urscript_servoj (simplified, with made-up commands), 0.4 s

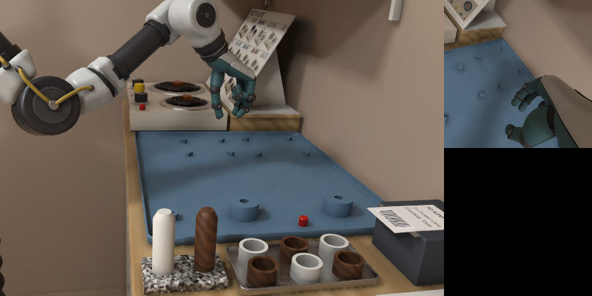R joints 28 19 98 14 -88 10, 553 -353 131, 0 0 -100, 99 -16 0, 30, tips 15 24 125, 24 70 125, 6 69 125, -10 40 66, -21 39 60. Torso joints 423. Base. Camera -119 -1037 369, 66 68 -32, 73 -68 6
servoj([0.4847, 0.3366, 1.7035, 0.2365, -1.5415, 0.1763])
rq_move(175)
set_thumb([0.015, 0.024, 0.125])
set_index([0.024, 0.070, 0.125])
set_middle([0.006, 0.069, 0.125])
set_ring([-0.010, 0.040, 0.066])
set_little([-0.021, 0.039, 0.060])
set_torso([0.423])
set_base([0.000, 0.000, 0.0000])

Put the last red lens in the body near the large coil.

servoj([0.3783, 0.5692, 1.6648, 0.3532, -1.4196, 0.3613])
rq_move(176)
set_thumb([0.015, 0.025, 0.124])
set_index([0.023, 0.070, 0.125])
set_ring([-0.010, 0.040, 0.067])
set_base([0.000, 0.000, 0.0001])
